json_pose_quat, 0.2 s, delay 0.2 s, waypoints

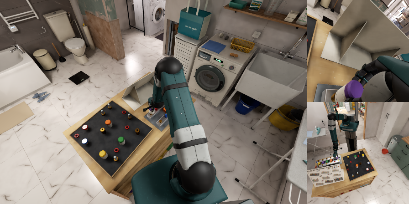R 604 -31 138, 0 0 -100, 100 -9 0, 33, tips 16 22 124, 24 71 125, 5 71 125. Base. Head -18 52. Camera 12 149 1001, 59 -19 -79, -31 -95 0
{"arm": {"position": [0.604, -0.031, 0.138], "rotation": [0.002, -0.738, -0.675, 0.000], "gripper": 0.033, "thumb": [0.016, 0.022, 0.124], "index": [0.024, 0.071, 0.125], "middle": [0.005, 0.071, 0.125]}, "base": [0.000, 0.000, 0.000], "head": [-0.317, 0.904]}

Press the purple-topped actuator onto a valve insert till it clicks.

{"arm": {"position": [0.615, -0.091, 0.142], "rotation": [-0.002, -0.769, -0.639, -0.002], "gripper": 0.020, "thumb": [0.020, 0.059, 0.110], "index": [0.022, 0.051, 0.120], "middle": [0.005, 0.052, 0.118]}, "head": [-0.309, 0.905]}
